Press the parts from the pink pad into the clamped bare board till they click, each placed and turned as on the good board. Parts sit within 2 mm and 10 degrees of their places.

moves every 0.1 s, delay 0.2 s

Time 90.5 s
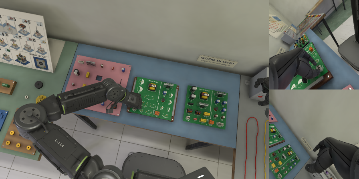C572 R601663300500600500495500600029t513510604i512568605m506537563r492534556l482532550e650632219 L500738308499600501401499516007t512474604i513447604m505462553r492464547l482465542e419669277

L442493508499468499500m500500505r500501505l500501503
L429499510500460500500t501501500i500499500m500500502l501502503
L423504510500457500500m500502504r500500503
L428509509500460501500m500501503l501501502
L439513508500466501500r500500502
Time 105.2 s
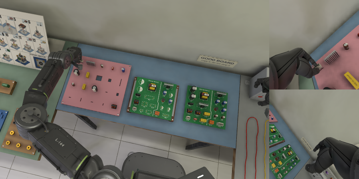C572 R600663300500600500495500600029t513510604i512568605m506537563r492534556l482532550e650632219 L432738369500600500478500402000t513470604i513452606m505463555r492466550l482467545e418669276

L539485474500533500500
L552492465500544500500
L560496460500551499500
L564498457500555499500m500500499r499499499l500499500
L566498455499556499500
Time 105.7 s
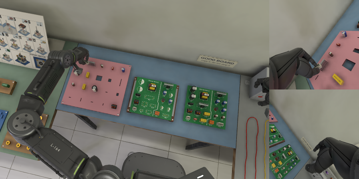C572 R600663300500600500495500600029t513510604i512568605m506537563r492534556l482532550e650632219 L443732361499600500447500415001t513470604i513452606m505462553r492465548l482467543e416669273

Re500501501 L568499455499557499500e509500513
L568498455499557499500e513498519
L567499455499557499500e517497524
L567499455499557499500
L567499455499557499500
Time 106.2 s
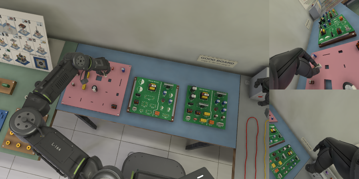C572 R600663300500600500495500600029t513510604i512568605m506537563r492534556l482532550e650632219 L468732345499600500404499472001t513470604i513452606m505462553r491465548l482466543e417669274

L567499455499557499500
L567500455499557499500e538501539
L567500455499557499500e544500541
L567500454499557499500e550498541
L567500454499557499500e561491543
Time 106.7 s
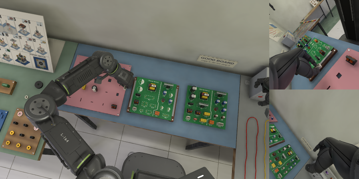C572 R600663300500600500495500600029t513510604i512568605m506537563r492534556l482532550e650632219 L493731329499600500410499544001t513470604i513452606m505462553r491465548l482466543e426669285

L567499454499557500500e570480541
L566499455500557500500e580474538
L565499456500556500500e589471532
L562500457500554500500e592476524
L554504462500546500500e585481515
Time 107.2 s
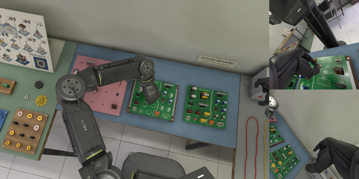C572 R601663300500600500495500600029t513510604i512568605m506537563r492534556l482532550e650632219 L521731311500600500472500596001t513470604i513452606m505462553r491465548l482466543e455662304

L543510469500538500500e572490508
L528517479500525499500e551500504
L515521488500515499500
L506521494
L501518498
